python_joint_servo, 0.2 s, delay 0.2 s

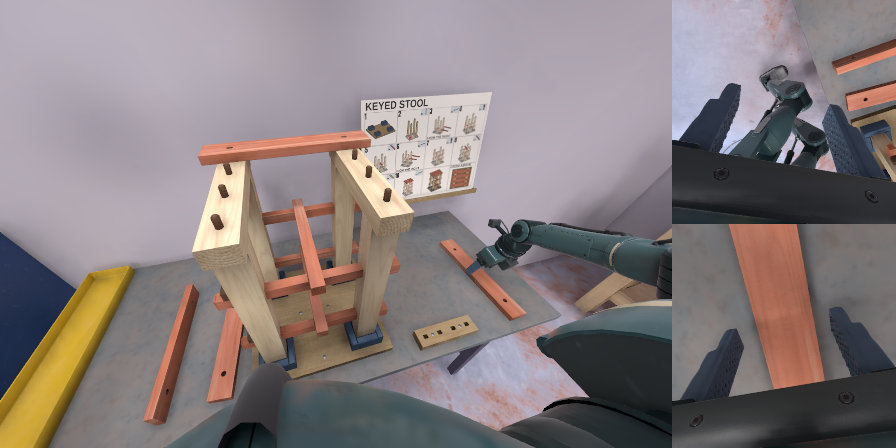R joints 52 71 -83 58 102 -45 -22, 439 -602 44, 25 1 -97, 5 -100 0, 74. L joints 93 117 -69 136 -74 107 75, 201 429 354, 0 0 -100, 81 -59 0, 71. Torso joints 395. Base. Head -15 41. Camera 111 -22 631, 73 -20 -65, -26 -97 0
right.servo_j([0.909, 1.245, -1.455, 1.016, 1.785, -0.791, -0.387])
right.gripper.move(0.074)
left.servo_j([1.615, 2.037, -1.211, 2.369, -1.292, 1.860, 1.309])
left.gripper.move(0.071)
torso.move(0.395)
base.move(0.000, 0.000, 0.000)
head.move(-0.262, 0.708)

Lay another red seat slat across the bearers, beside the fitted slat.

right.servo_j([0.854, 1.181, -1.442, 0.922, 1.824, -0.751, -0.445])
